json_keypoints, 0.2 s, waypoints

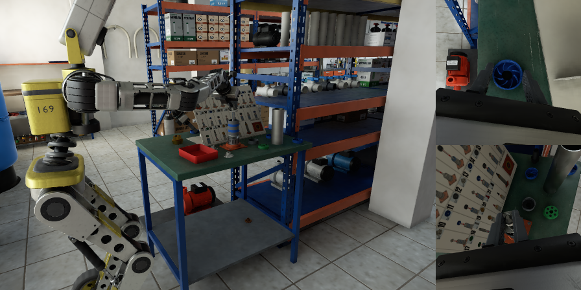R 674 82 205, 58 42 -70, 59 -81 0, 15. L 599 433 22, 65 -8 -76, -12 -99 0, 52. Base. Camera 50 -1095 426, 40 87 -30, 91 -42 -2
{"right": {"points": [604.9, 31.4, 288.7, 663.9, 96.2, 204.8, 684.7, 67.9, 204.9]}, "left": {"points": [521.3, 442.3, 112.4, 595.1, 397.5, 21.7, 603.6, 468.7, 21.7]}, "base": [0.0, 0.0, 0.000]}

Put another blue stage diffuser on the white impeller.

{"right": {"points": [605.7, 32.9, 268.7, 665.3, 94.7, 183.6, 682.6, 71.2, 183.6]}, "left": {"points": [521.6, 443.9, 112.3, 595.5, 399.1, 22.2, 604.3, 467.4, 21.8]}, "base": [-0.6, -0.1, 0.000]}
